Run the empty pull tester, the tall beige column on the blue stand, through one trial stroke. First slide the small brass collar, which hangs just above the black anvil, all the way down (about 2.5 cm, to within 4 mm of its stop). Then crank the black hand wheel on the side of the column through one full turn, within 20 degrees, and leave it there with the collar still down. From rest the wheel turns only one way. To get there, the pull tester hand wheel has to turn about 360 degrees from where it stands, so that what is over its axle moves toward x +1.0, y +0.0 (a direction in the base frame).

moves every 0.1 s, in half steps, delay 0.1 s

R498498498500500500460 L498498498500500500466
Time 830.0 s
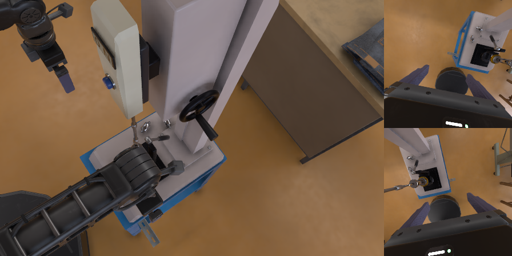C569 R494705281500600500558500419110e426632231 L436705362500600500559500419110e366632315

R502494500500496496460 L507508488502502494500
R506488502501490490460 L518522473507504488500
R510482503501484484500 L529534456509506481500
R516478503501478480500 L542544442514510473500
R520476505501476478460 L546548437514512469500
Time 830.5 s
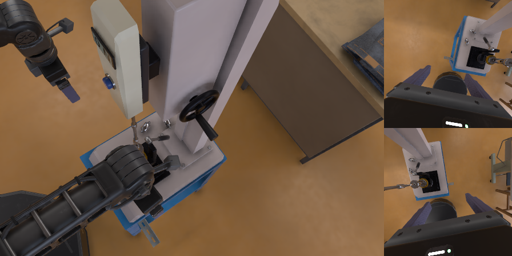C569 R496702282509600501566495425097e425630229 L442711355511599505555498417095e361629313

R520476507501474476460 L548550437514510469500
R517474509501474476462 L548550437514510469500
R518474507501476478500 L548550435516512469500
R520474507503476478500 L548550437516510469500
R519474509503476476500 L550550437514510469500
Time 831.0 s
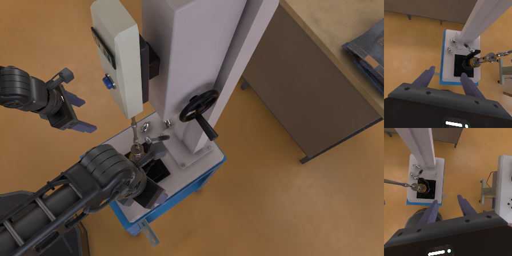C569 R502695284529595507579480442052e421627223 L455726337540590516545496411076e354626308

R520474507501476476500 L550550437514512469500
R517474509501474476500 L550552437514512469500
R517474509501474476500 L554550441514510469500
R517474511501476478500 L557550445516510469500
R519476511501476478500 L555544459516510471500e581562385
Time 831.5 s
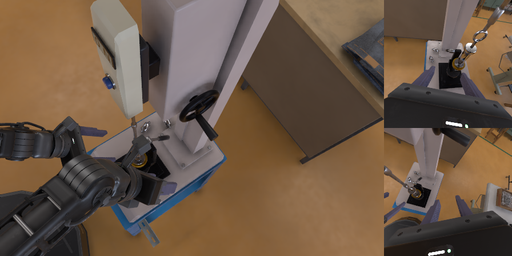C569 R508688287547587518585462462046e418626214 L470740320566572521535496406076e368629288

R519476513501476476500 L550536475514510473500
R515476515501478478500 L539526488511508477500
R511480511501480482500 L524514497509506483500
R508484506503486488500 L512506503
hold
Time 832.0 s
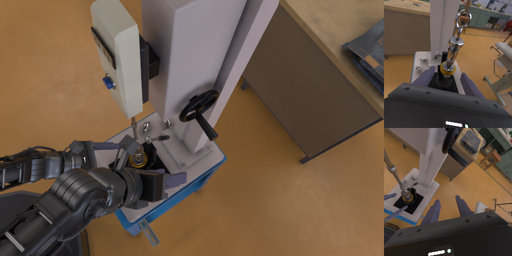C569 R513683290557576530582447479046e417625208 L481748315580555523527500404076e385644266

R498496502500500498500 L500500500500500498500
hold
L498498500500500500492
R500494502500496496500 L508504504
R505488508501488488500 L523514509
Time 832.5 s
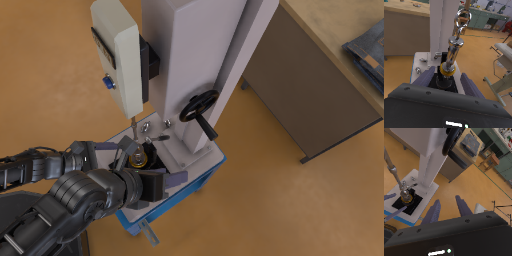C569 R513682291558575531581445480046e417625207 L482748315581555523527500404075e386645265

R511484513501482482500 L535522510
R515478515501476480500 L539524510500500500475
R517476515501476478500 L531522510
R517478515501476476500 L522514507
R517480519501474476500 L516508505
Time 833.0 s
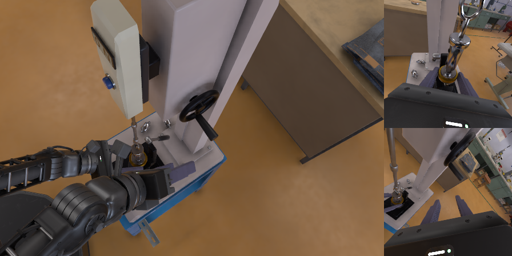C569 R518677294564564543573431495046e417626203 L490754318580555523527500404056e393651268

R519484521501474478500
R521486523501474478500
R520486525503476478500
R520488525503476478500 L514510505
R519492523501476478500 L514516503
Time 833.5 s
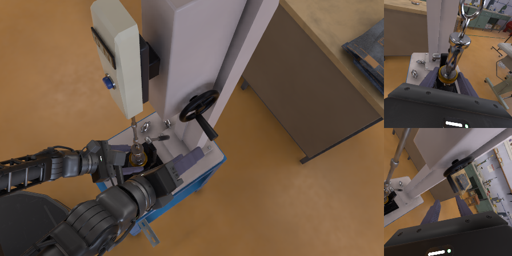C569 R522673300563549560555417509046e419626202 L490754318580555523527500404056e394652269

R517494521501478480500 L514522503
R515496523501480482500 L512528503e519528491
R515498521501480482500 L512532503e520530493
R513500519501482482500 L512534503
R511500517501484484500 L512534503
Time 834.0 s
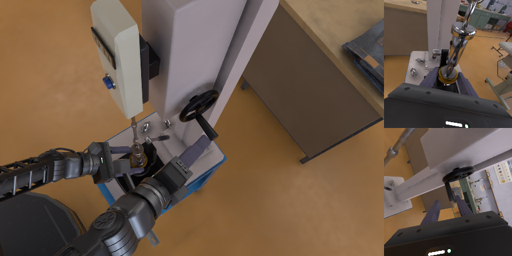C569 R527672305558537572537409518046e425629201 L490759318581554523528500404056e396656267

R507500516501486488500 L512528503
R505498512500490492500 L512526503
L510524503
hold
hold
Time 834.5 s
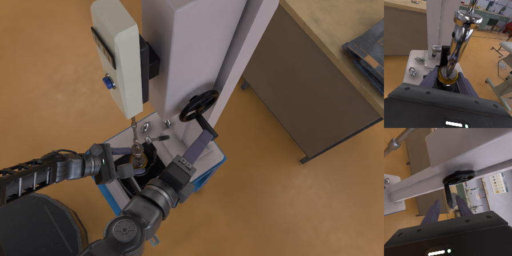C569 R528672308554533577528406520046e431632198 L491762318581553523527500404056e399659267

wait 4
R502502504
hold
hold
R515508521500500500489 L504510500
R531516542 L504504500500500502521
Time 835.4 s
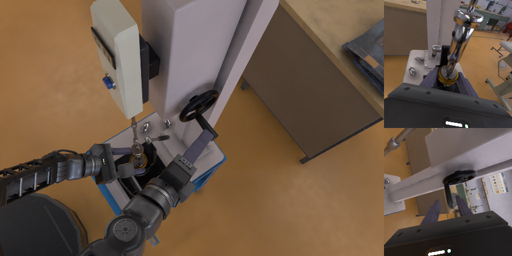C569 R528672308554533577528406520046e432632199 L491762318581553523528500404055e399659266

R537518554e548526537 L504502500
R535514552 L504500500500502502530
R526510540
R514506527500500498482
R503500510 L492494500
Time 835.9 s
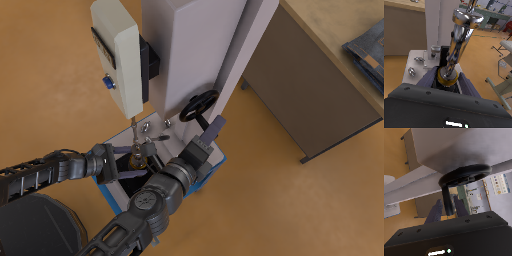C569 R538677321554533577528406520035e442638208 L493763318581554523527500404068e399659267

R498496502 L488492497
L480486495
R494500500 L468478492
R490500497 L457470489
R483498491 L449464485
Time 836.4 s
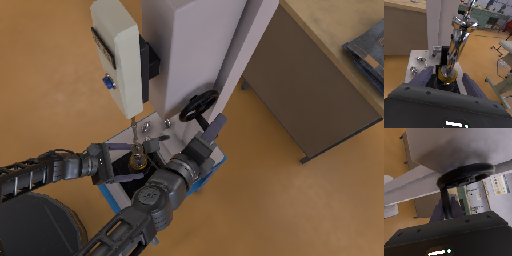C569 R539677322554533577528406520020e443639210 L488760317581555523527500404085e396655266

R471494484 L447464485e459464481
R465486480 L451468487
R461476476 L463476490
R459466475 L476484495
R465458480
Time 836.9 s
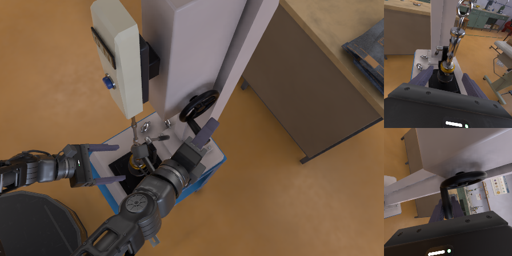C569 R532674317554533577527406520020e438635204 L476751313581554522527500404085e385646263

R471452484 L496498500
R483446491 L496498500
R494442498
R509448509
R523454517
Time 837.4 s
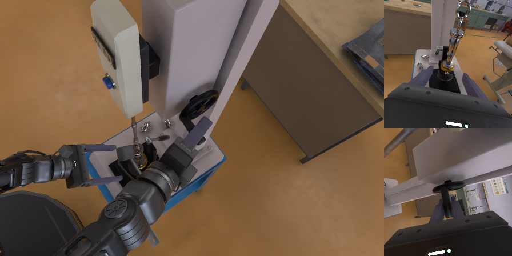C569 R527662314554533577528406520021e430631204 L474750313581554523527500404085e384645262

R533466524
R538476530
R542488533
R544500535
R542514533
